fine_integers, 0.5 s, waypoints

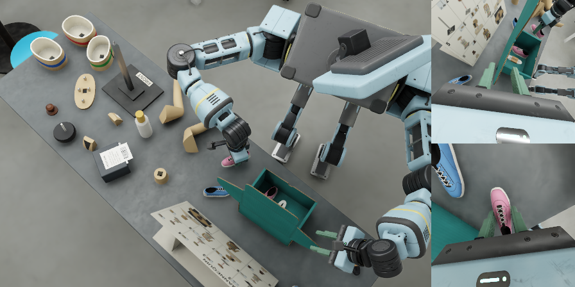R 477 -217 48, 1 0 -100, -68 -73 -1, 33. L 686 133 250, -5 -68 -73, -100 -1 9, 36. Base. Camera 1027 2 1456, -37 -20 -91, -44 90 -2
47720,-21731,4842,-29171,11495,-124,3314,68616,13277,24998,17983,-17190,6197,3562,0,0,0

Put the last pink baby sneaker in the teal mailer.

49888,-15690,14224,-29400,9609,-68,2413,68608,13293,25004,17990,-17186,6194,3563,-14,-15,0
